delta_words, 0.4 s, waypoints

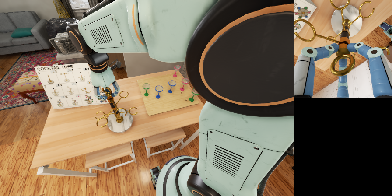R -180 375 317, -7 100 3, 44 5 -90, 22, tips 0 -18 145, 16 9 146, -18 10 146. Base. Head -16 52. Camera 1550, 0 79 62, 100 0 0

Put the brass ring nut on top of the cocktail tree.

R right 1 down 5 cw 3 close 15t500516492i479488486m523487487 B500500500
